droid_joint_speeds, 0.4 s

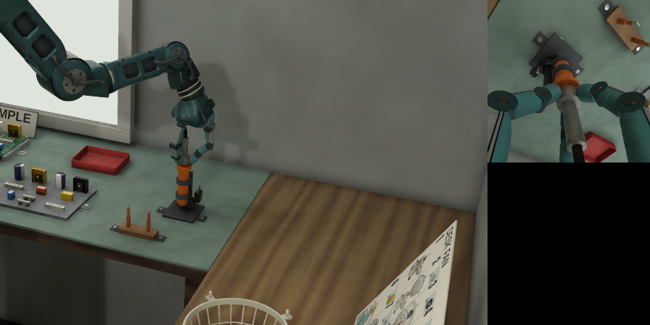R joints 19 29 68 -23 -74 -135, 533 -188 158, -7 11 -99, -46 88 13, 19, tips 0 -18 152, 15 9 152, -15 9 152. Torso joints 795. Camera -892 -1161 976, 78 45 -43, 53 -85 8

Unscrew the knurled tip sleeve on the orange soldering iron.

[0.09, -0.06, 0.10, 0.60, 0.24, -1.20, 0.97, 0.000, 0.000, 0.000, 0.000, 0.000, 0.000, 0.000, 0.000, 0.000, 0.000]
